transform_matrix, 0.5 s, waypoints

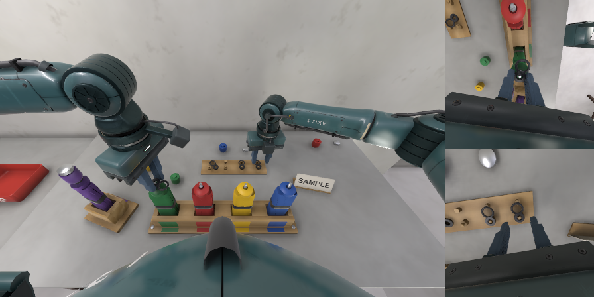R 491 -136 58, 0 0 -100, 9 -100 0, 38. L 308 148 202, 0 0 -100, -95 32 0, 20. Base. Head 0 45. Camera 111 0 498, 71 0 -71, 0 -100 0
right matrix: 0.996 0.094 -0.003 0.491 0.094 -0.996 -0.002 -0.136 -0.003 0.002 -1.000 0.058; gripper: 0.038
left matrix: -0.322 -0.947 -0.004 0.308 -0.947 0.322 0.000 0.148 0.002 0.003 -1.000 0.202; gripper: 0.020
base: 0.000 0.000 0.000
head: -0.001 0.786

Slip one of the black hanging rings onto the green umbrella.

left matrix: -0.321 -0.947 -0.003 0.308 -0.947 0.321 -0.001 0.148 0.002 0.002 -1.000 0.190; gripper: 0.000
